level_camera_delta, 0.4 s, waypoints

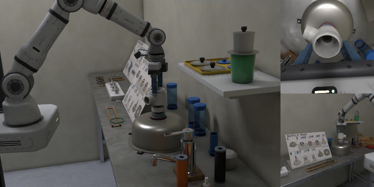R 56 407 1460, -1 100 0, 32 0 95, 75. Base. Camera 1450, -1 28 96, 100 5 0

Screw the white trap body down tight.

R499500500500501500479 B499500500
